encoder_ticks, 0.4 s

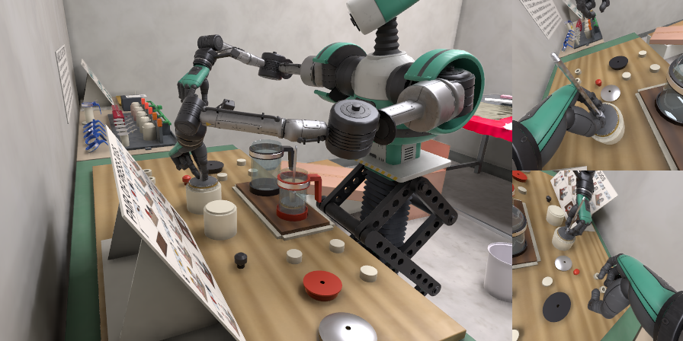R joints 90 74 -67 105 98 -69 -9, 512 -278 224, 0 0 -100, 77 64 0, 11, tips 18 28 107, 17 66 108, 7 43 74, -10 40 66, -21 39 59. L joints 86 11 -72 49 108 -77 -39, 570 -36 114, -30 -6 -95, -21 98 0, 7, tips 16 -36 124, 24 -57 125, 6 -58 125, -10 -43 56, -22 -42 51. Torso joints 233. Base. Camera 799 831 466, -38 -85 -36, -92 40 1
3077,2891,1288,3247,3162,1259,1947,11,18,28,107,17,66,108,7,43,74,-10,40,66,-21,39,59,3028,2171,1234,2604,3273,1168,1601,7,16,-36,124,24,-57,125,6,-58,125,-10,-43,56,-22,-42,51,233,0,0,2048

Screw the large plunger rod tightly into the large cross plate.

3077,2893,1288,3247,3164,1259,1945,12,17,28,106,18,66,107,7,43,74,-10,40,66,-21,39,59,3031,2329,1167,2898,3153,1382,2020,0,15,-46,120,22,-50,122,6,-53,123,-10,-42,56,-22,-42,51,233,0,0,2048
